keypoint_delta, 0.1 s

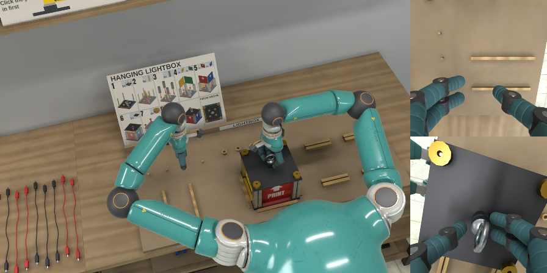R 116 1373 1004, 0 100 0, -55 0 84, 29, tips 0 -23 146, 12 22 147, -12 22 146. L -182 1343 1000, 0 100 0, 18 0 -98, 34, tips 0 26 146, 12 -25 147, -12 -25 146. Base. Camera 1549, -6 77 63, 100 8 0

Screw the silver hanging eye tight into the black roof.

R501501500516499518483499483t500500500i500500500m500500500 L500501500500500504501500495t500500500i500500500m500500500 B500500500
